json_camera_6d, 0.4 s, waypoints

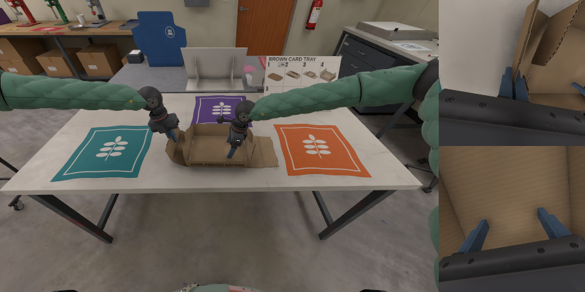R 46 9 792, -26 67 69, 2 -71 70, 90. L -205 -29 760, 23 68 69, 97 -15 -17, 2. Base. Head 0 45. Camera 587, 0 -70 -71
{"right": {"position": [0.046, 0.009, 0.792], "rotation": [-0.964, -0.199, -0.175, 0.020, -0.712, 0.702], "gripper": 0.090}, "left": {"position": [-0.205, -0.029, 0.760], "rotation": [0.016, -0.715, 0.699, 0.974, -0.148, -0.173], "gripper": 0.002}, "base": [0.000, 0.000, 0.000], "head": [-0.001, 0.784]}

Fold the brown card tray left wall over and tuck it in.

{"right": {"position": [0.047, 0.014, 0.796], "rotation": [-0.964, -0.200, -0.173, 0.022, -0.712, 0.702], "gripper": 0.090}, "left": {"position": [-0.207, -0.028, 0.761], "rotation": [0.017, -0.714, 0.700, 0.961, -0.182, -0.209], "gripper": 0.025}, "base": [0.000, 0.000, 0.001], "head": [-0.002, 0.782]}
